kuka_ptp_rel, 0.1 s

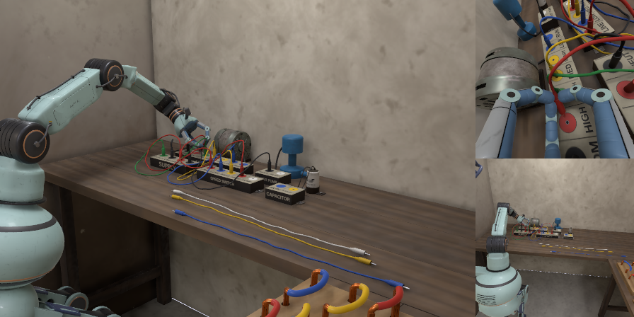R joints -12 49 59 -57 79 -96, 632 -62 65, 7 -80 -60, -61 44 -66, 6, tips 0 -9 132, 11 8 133, -9 -2 131. Torso joints 134. Base. Camera -757 -1470 560, 72 64 -26, 67 -75 -1

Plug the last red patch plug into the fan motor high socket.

PTP_REL {A1 -0.18, A2 -0.12, A3 0.14, A4 0.03, A5 0.13, A6 0.12}
GRIP(0.0)
